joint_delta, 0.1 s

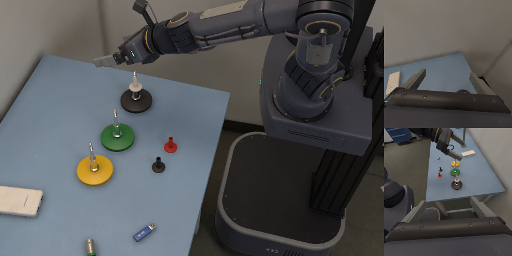R joints -2 19 8 98 30 62 89, 444 -40 284, 0 76 -65, 100 -4 -5, 110. L joints 50 11 45 119 53 -3 85, 535 268 238, 82 -14 -56, -26 -95 -14, 110. Torso joints 491. Camera 184 1090 1046, 11 -62 -78, -97 -24 5

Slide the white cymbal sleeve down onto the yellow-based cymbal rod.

R500500500499500501500500 L526595629499559358454500
